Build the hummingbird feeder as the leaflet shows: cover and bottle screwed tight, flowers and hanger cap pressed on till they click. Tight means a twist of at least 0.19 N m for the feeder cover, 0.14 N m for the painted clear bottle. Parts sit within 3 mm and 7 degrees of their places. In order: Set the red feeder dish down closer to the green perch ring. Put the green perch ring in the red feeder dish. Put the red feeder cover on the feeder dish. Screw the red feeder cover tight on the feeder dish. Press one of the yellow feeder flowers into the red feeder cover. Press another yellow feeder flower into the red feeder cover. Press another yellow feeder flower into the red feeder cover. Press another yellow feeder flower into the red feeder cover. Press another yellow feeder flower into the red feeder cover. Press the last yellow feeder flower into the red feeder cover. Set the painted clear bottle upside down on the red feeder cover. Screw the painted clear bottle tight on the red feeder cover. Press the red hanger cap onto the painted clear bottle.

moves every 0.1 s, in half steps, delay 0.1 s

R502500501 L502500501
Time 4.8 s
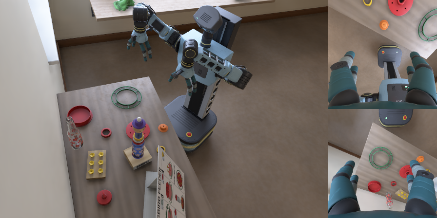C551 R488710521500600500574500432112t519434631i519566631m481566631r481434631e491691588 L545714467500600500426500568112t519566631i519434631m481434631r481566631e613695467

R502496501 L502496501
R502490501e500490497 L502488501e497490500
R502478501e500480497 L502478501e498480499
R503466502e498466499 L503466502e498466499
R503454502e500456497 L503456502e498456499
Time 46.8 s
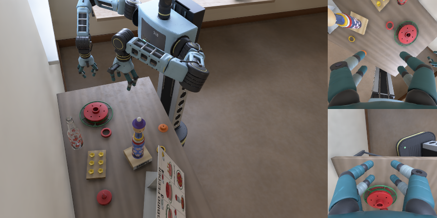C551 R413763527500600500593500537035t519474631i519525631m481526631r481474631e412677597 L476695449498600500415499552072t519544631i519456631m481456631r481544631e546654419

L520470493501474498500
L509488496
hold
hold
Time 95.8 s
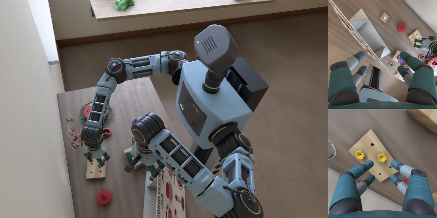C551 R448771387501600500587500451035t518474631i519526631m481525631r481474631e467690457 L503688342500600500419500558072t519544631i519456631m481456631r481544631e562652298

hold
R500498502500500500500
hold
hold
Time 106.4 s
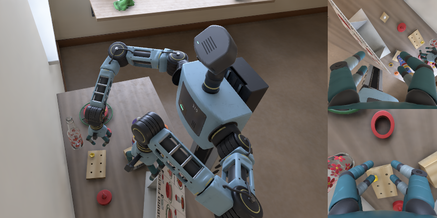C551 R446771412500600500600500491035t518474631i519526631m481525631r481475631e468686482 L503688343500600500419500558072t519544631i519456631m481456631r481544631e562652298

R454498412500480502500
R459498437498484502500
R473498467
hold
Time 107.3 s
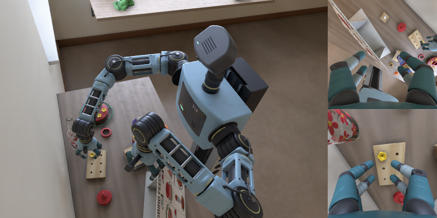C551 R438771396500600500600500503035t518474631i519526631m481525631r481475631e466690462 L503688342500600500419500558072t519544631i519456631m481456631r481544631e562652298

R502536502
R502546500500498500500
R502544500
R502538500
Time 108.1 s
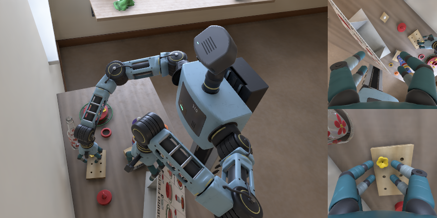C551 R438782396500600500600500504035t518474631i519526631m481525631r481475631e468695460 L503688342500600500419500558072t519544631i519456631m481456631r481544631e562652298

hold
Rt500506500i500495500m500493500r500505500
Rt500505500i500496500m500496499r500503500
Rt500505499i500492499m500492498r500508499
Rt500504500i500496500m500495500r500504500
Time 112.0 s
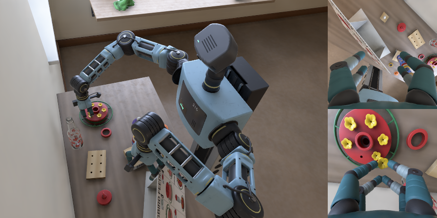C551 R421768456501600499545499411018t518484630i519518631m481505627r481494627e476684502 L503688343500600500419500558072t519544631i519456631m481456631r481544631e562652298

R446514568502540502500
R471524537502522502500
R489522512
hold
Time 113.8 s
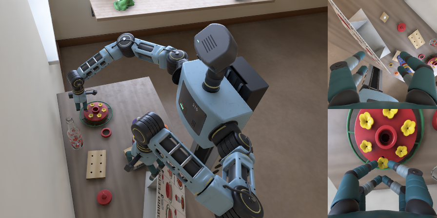C551 R414774469500600500523500403018t518484630i519518631m481505627r481494627e476687502 L503688343500600500419500558072t519544631i519456631m481456631r481544631e562652298

R504520499
R502512498
hold
hold
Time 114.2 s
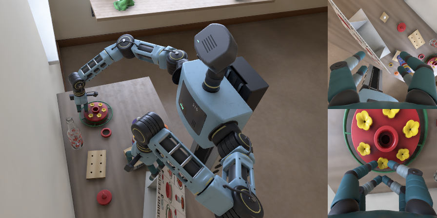C551 R415777469500600500523500403018t518484630i519518631m481505627r481494627e476688501 L503688343500600500419500558072t519544631i519456631m481456631r481544631e562652298

R502506500
R502514500
R502518500
R502520498
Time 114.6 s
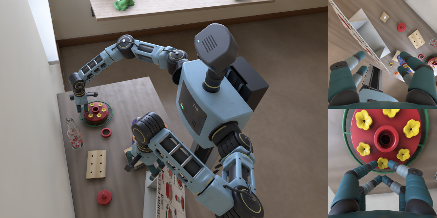C551 R415778469500600500523500403018t518484630i519518631m481505627r481494627e476689501 L503688343500600500419500558072t519544631i519456631m481456631r481544631e562652298

R502518498
hold
R502512500
hold
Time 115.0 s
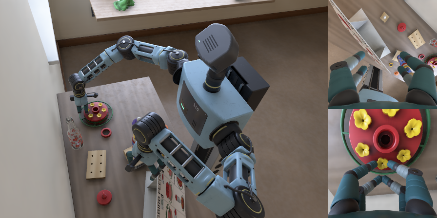C551 R415779469500600500523500403018t518483630i519517630m481505627r481494627e475689500 L503688343500600500419500558072t519544631i519456631m481456631r481544631e562652298

hold
R502510500t500512496i500482493m500491496r500509496
R502506500t500504499i500494498m500497499r500503499
R502504500t500499500i500501500m500501500r500499500
R502500500t500497500i500503500m500503500r500497500
R502496500t500495500i500505500m500505500r500495500
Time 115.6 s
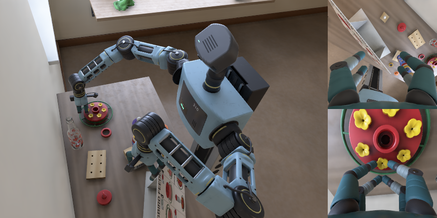C551 R415779469500600500523500403021t518482630i519519630m481506628r481492628e475689500 L503688343500600500419500558072t519544631i519456631m481456631r481544631e562652298

R502488500t500491501i500509501m500514502r500487502
R502464500t500490501i500510501m500515503r500486503
R504444501t500497501i500504501m500513503r500488503
R504450501t500501500i500499500m500508502e507496516
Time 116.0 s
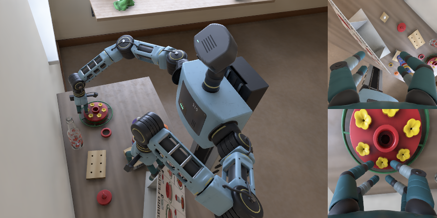C551 R415777468500600500523500403036t518474631i519526631m481517629r481482629e476688501 L503688343500600500419500558072t519544631i519456631m481456631r481544631e562652298

Ri500498500m500505501r500496501e511518513
Re511540507
R500498500e512548503
Rr500499500e512550501
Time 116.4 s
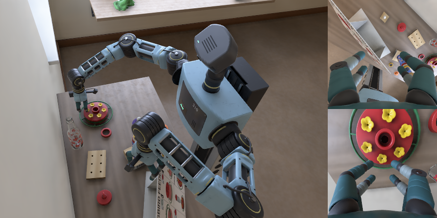C551 R415771468500600500523500403035t518474631i519526631m481525631r481476631e478690504 L503688343500600500419500558072t519544631i519456631m481456631r481544631e562652298

Re515552499
Re515552497
Re516554493
Re515556487
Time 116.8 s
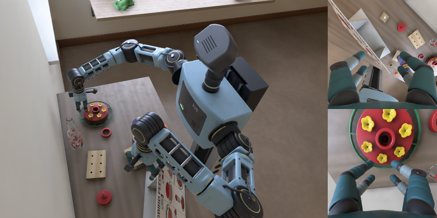C551 R415771469500600500523500403035t518474631i519526631m481525631r481475631e480698504 L503688343500600500419500558072t519544631i519456631m481456631r481544631e562652298

Re516560483
Re517562477
Re517564471
Re517564463
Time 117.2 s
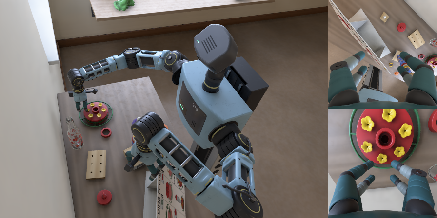C551 R415771469500600500523500403035t518474631i519526631m481525631r481475631e483708502 L503688343500600500419500558072t519544631i519456631m481456631r481544631e562652298

Re518564457
Re516562448
Re516560440
Re514554431
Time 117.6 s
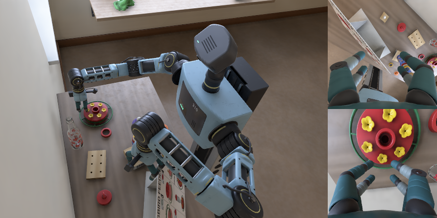C551 R415771469500600499523499403035t518474631i519526631m481525631r481475631e486719496 L503688343500600500419500558072t519544631i519456631m481456631r481544631e562652298

R504490499502494500500t500491500i500509500m500510500r500490500e511540443
R511468498504478501500t500479500i500521500m500522500r500478500
R517454496506454501500t500477500i500524500m500524500r500476500
R524460495508430502500
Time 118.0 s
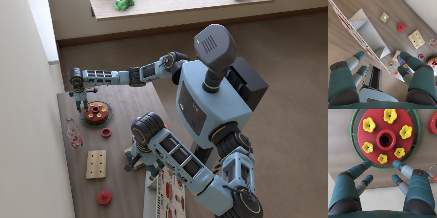C551 R415770469501600499527499404051t518466631i519533632m481533632r481467631e489727487 L503688343500600500419500558072t519544631i519456631m481456631r481544631e562652298

R532478493510412500500
R536492496510402500500
R538496494510398502500t500499500
R538496494507398504500e525494545
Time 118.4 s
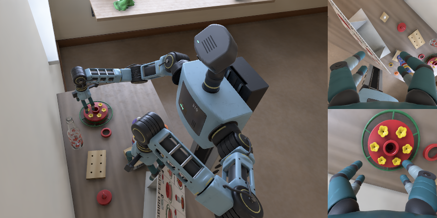C551 R420765468498600505568505426084t518450631i519550631m481550631r481450631e491725493 L503688343500600500419500558072t519544631i519456631m481456631r481544631e562652298

R538496494507400504500
R538496496507400506500
R538496496506400508500
R538496496505400507500
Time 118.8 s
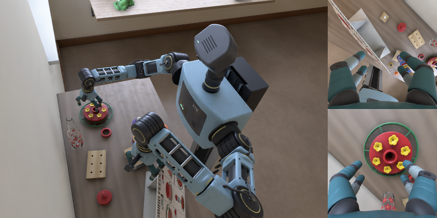C551 R426764467492599507597510479085t518450631i519551631m481550631r481450631e495724502 L503688343500600500419500558072t519544631i519456631m481456631r481544631e562652298

R540496497503400507500e532472557
R537496498500400508500e533468555
R537496498500398508500e535462555
R537496498498398510500e533456553
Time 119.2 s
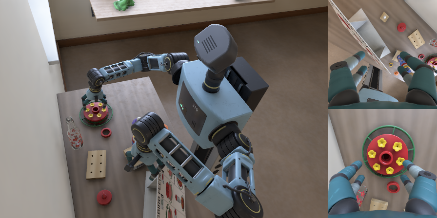C551 R432764467484599502591514538085t518450631i519551631m481550631r481450631e501719512 L503688343500600500419500558072t519544631i519456631m481456631r481544631e562652298

R538496496498400508500
R534496493496400507500
R531496489495400511500
R524496483494404517500e525470526
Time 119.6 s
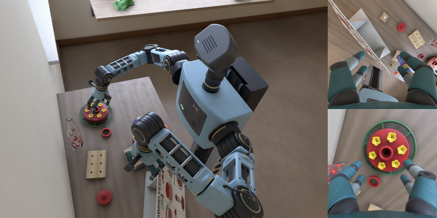C551 R438763466481598490552519583085t518450631i519551631m481550631r481450631e507711521 L503688343500600500419500558072t519544631i519456631m481456631r481544631e562652298

R522496474495408530500e534486522
R516498465494416546500e549504517
R514500456493422558500e562516514
R510500449491426566500e563518510
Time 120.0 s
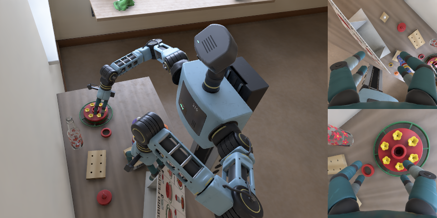C551 R441763461475594475496524597085t518450631i519551631m481550631r481450631e512707526 L503688343500600500419500558072t519544631i519456631m481456631r481544631e562652298

R505500444490426570500
R499502440490426570500
R495504439488434571500
R491506439484450570500
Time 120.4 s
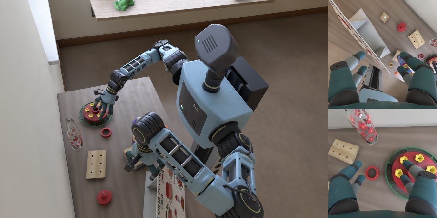C551 R442763451456578455446517582085t518450631i519551631m481550631r481450631e522709527 L503688343500600500419500558072t519544631i519456631m481456631r481544631e562652298

R488510436476476570500
R482512432466510570500
R481514428454534567500e632676353
R480516424449546562500
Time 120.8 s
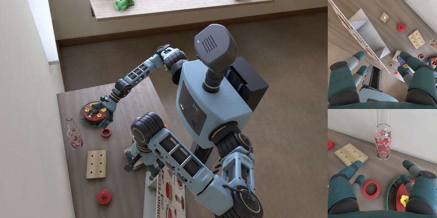C551 R439764440439550438428498569085t518450631i519551631m481550631r481449631e528718523 L503688343500600500419500558072t519544631i519456631m481456631r481544631e562652298

R481514428453544555500
R485512441464536543500e530568376
R491508459475526529500e503536425
R494506480486514515500e494516464
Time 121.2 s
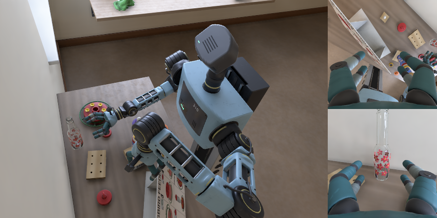C551 R434765429415509448448498585085t518450631i519551631m481551631r481449631e545741496 L503688342500600500419500558072t519544631i519456631m481456631r481544631e562652298

Re495508485
hold
hold
hold
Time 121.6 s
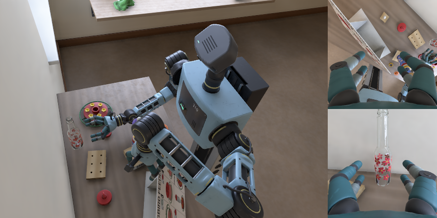C551 R433766427411500453453500589085t518450631i519551631m481551631r481449631e544743491 L503688343500600500419500558072t519544631i519456631m481456631r481544631e562652298

hold
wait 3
R483502492
R465504484
R447506474
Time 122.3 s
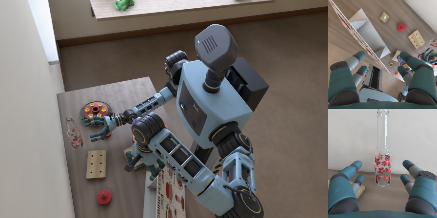C551 R432766426412500453453500588085t518450631i519551631m481551631r481449631e543743491 L503688343500600500419500558072t519544631i519456631m481456631r481544631e562652298

R439506470
R438506467
R437506469t500504500i500496500m500496500r500505500
R443506471
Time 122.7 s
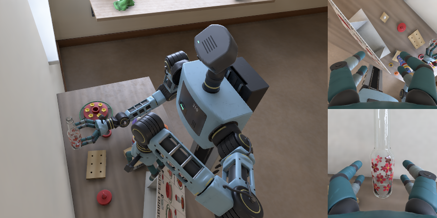C551 R421767421412500453453500588085t518450631i519551631m481550631r481449631e534746486 L503688342500600500419500558072t519544631i519456631m481456631r481544631e562652298

R448504474t500503500i500495500m500495500
R458502478t500511500i500483500m500483500r500517500
R465500482t500503500i500495500m500495500r500505500
R471500485t500499500i500502500m500502500r500498500
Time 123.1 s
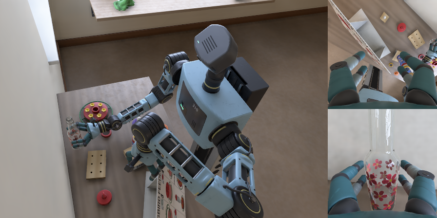C551 R412768416412500453453500588066t518458631i519540632m481540632r481460631e524746481 L503688342500600500419500558072t519544631i519456631m481456631r481544631e562652298

R474498486
R482498490
hold
hold
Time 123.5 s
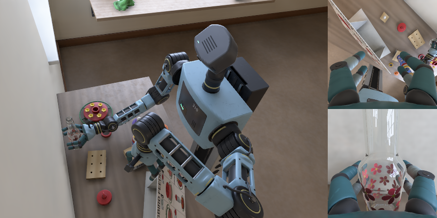C551 R408768414412500453453500588074t518455631i519545631m481545631r481455631e519746478 L503688342500600500419500558072t519544631i519456631m481456631r481544631e562652298

hold
Rt500504500i500496500m500496500r500504500
hold
Rt500504500r500504500
Rt500505500i500496500m500496500r500504500
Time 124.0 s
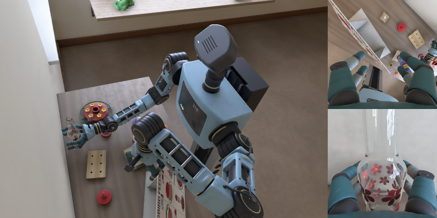C551 R408768414412500453453500588069t518458631i519543631m481542631r481458631e519746478 L503688342500600500419500558072t519544631i519456631m481456631r481544631e562652298

Ri500496500m500496500r500504500
Rt500505500i500496500m500496500r500505500
Rt500505500i500496500m500496500r500504500
Rt500505500i500495500m500495500r500505500
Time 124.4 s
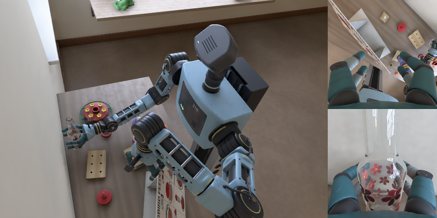C551 R408768414412500453453500588060t518463631i519539631m481539631r481462631e519746478 L503688342500600500419500558072t519544631i519456631m481456631r481544631e562652298

Rt500505500i500495500m500495500r500505500
Rt500505500i500495500m500495500r500505500
Rt500505500i500495500m500495500r500505500
Rt500505500i500495500m500495500r500505500
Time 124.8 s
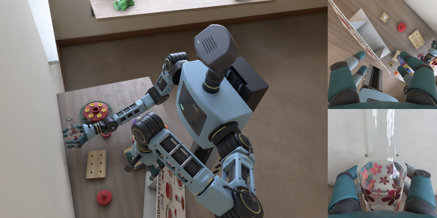C551 R408768414412500453453500588048t518469631i519533632m481533631r481467631e519746478 L503688342500600500419500558072t519544631i519456631m481456631r481544631e562652298

Rt500506500i500495500m500495500r500506500
Rt500506500i500494500m500494500r500506500
Rt500506500i500494500m500494500r500506500
Rt500506500i500494500m500494500r500506500
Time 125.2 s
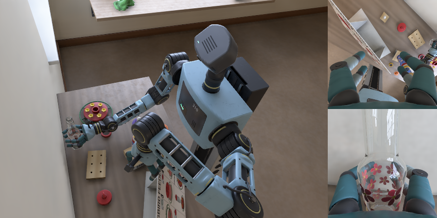C551 R408768414412500453453500588034t518477631i519527632m481527632r481474632e519746478 L503688342500600500419500558072t519544631i519456631m481456631r481544631e562652298

Rt500506500i500494500m500494500r500506500
Rt500501500i500494500m500494500r500506500
Ri500494500m500494500r500506500
Rt500501499i500498499m500498499r500502499
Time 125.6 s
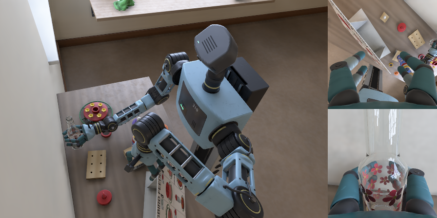C551 R408768413412500453453500588026t518480632i519522632m481521632r481479632e519746478 L503688342500600500419500558072t519544631i519456631m481456631r481544631e562652298

Rt500513495i500485494m500485494r500515494
Rt500522491i500472487m500472487r500529486
Rt500526487i500463479m500463479r500537478
Rt500520490i500470483m500469482r500531482
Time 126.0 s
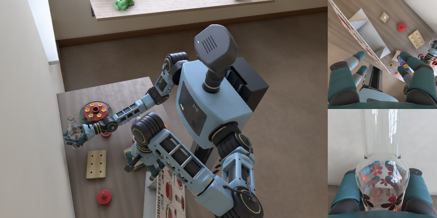C551 R408768413412500453453500588008t518488628i519513628m481513628r481488628e519746478 L503688342500600500419500558072t519544631i519456631m481456631r481544631e562652298

Rt500517492i500473485m500472484r500528484
Ri500475486
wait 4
R503500503
hold
hold
R504500501e495498503
Re486494515
Re475488527
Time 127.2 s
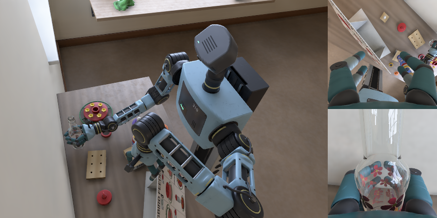C551 R408768414412500453453500588005t518490627i519511627m481511627r481489627e519746478 L503688342500600500419500558072t519544631i519456631m481456631r481544631e562652298

R502498500e465482535
Re458476540
Re450470540
Re444466541
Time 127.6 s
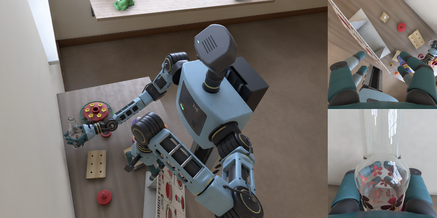C551 R408768413412500453453500588005t518490627i519511627m481511627r481489627e514743483 L503688343500600500419500558072t519544631i519456631m481456631r481544631e562652298

Re438460537
R503490503e445460535 L502500500500494500500
R511468507e469468538 L502498500500480500500
R520440511e489472547 L502498500500460500500
